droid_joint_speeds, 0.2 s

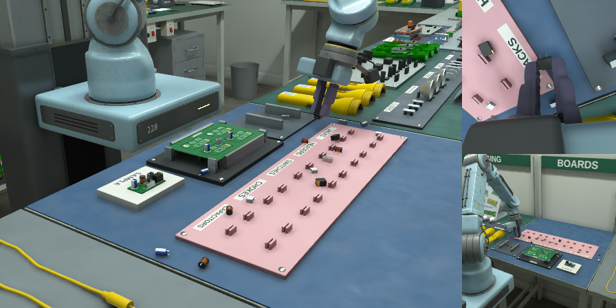R joints -35 42 -25 111 -9 48 109, 501 84 39, -11 -29 -95, -94 34 0, 12. Torso joints 487. Base. Camera 839 -766 319, -50 78 -38, 84 54 0

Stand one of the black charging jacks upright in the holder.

[0.64, -0.28, 0.54, 0.29, -0.10, -0.78, -1.20, 0.99, 0.000, 0.000, 0.000, 0.00]
